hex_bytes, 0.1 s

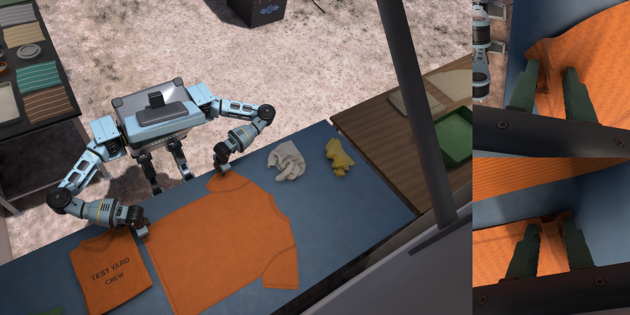R -362 1508 552, 1 100 0, -51 1 86, 26. L 9 1508 912, 0 100 0, 52 0 -86, 27. Base. Camera 2323, 5 83 56, 100 -6 0

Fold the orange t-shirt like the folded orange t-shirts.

8007FF8007F3801800C60800800800800800800C8A800800800
